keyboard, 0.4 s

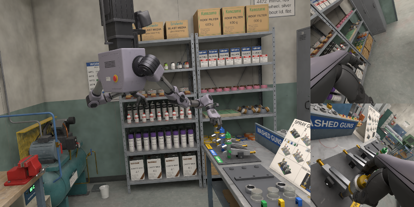R 411 440 1776, 0 100 0, 27 0 -96, 39, tips 16 19 124, 23 73 125, 5 72 125, -12 43 56, -28 41 50. L -139 300 2147, 0 100 0, -76 0 -65, 96, tips 15 12 123, 26 -105 124, 5 -106 125, -16 -106 122, -40 -102 103. Base. Camera 583, -1 13 99, 100 8 0

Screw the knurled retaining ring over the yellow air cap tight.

R> f1 q22 z3 thumb -1 -8 1 index 0 4 1 middle 0 5 1
